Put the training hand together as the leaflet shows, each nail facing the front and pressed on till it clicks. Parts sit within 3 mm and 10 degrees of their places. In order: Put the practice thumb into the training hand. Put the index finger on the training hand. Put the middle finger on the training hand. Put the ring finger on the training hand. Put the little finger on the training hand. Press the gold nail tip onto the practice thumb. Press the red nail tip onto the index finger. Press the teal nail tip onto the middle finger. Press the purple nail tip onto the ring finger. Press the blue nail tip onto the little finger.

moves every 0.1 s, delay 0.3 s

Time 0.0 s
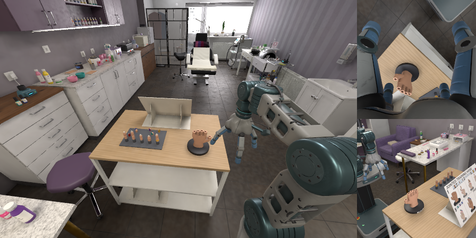C536 R564616358500600500401500512161t500407658i593500658m500593658r407500658e568553286

hold
B500500502
B501500507
B502500516
B503500524
R499500500 B504500531
B505500537
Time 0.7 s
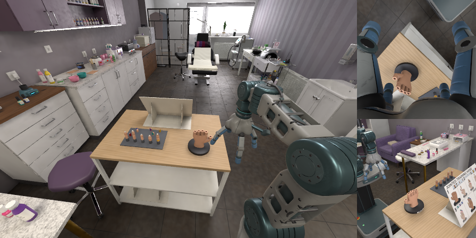C536 R564616358500600500401500513161t500407658i593500658m500593658r407500658e568553286

B506500544
B507500550
R499500500 B508500556
B508500561
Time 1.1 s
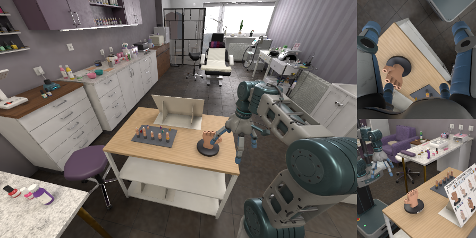C536 R564616358500600500401500513161t500407658i593500658m500593658r407500658e569553286

B509501566
B510501570
B510501573
B510501576
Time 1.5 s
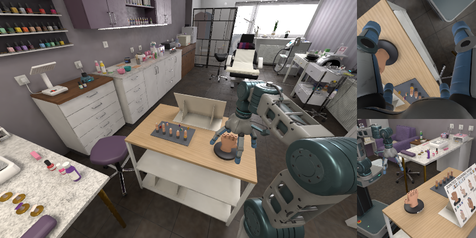C536 R564616358500600500401500512161t500407658i593500658m500593658r407500658e569553285

B511501579
B511501581
R499500501 B511501582
B511501582
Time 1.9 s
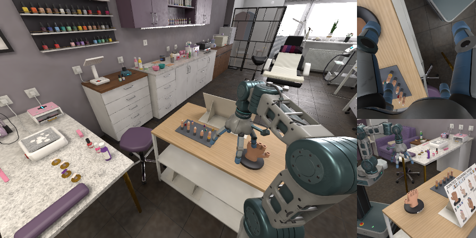C536 R564616358500600500401500512161t500407658i593500658m500593658r407500658e569553285

R500500500 B511501581
B511501580
B511501579
B510501576
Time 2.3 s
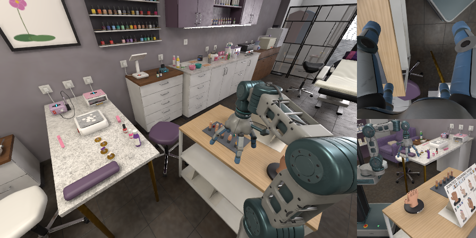C536 R563616358500600500401500512161t500407658i593500658m500593658r407500658e569553285

B510501572
B510501568
B509501564
B508501559
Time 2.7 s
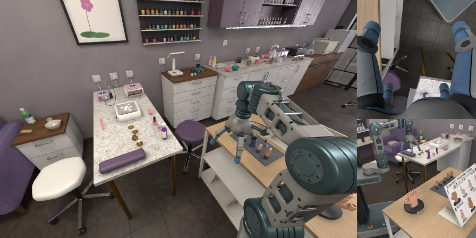C536 R563616358500600500401500512161t500407658i593500658m500593658r407500658e569553285

B507501554
B506501548
R501500500 B505501541
B505501534
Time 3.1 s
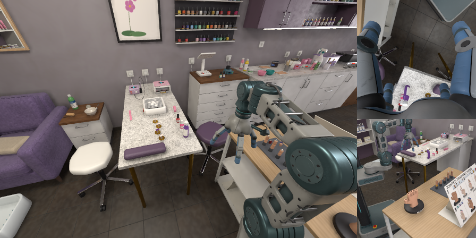C536 R563616358500600500401500512161t500407658i593500658m500593658r407500658e569553286

B504500528
B503500521
B502500513
R501500499 B501500506
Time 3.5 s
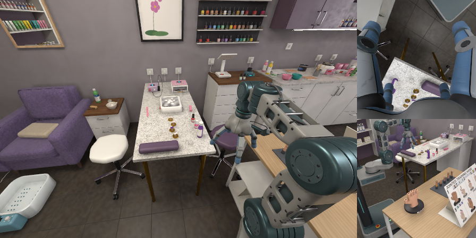C536 R564616358500600500401500512161t500407658i593500658m500593658r407500658e568553286

B500500499
B502500491
B504500483
B506500475
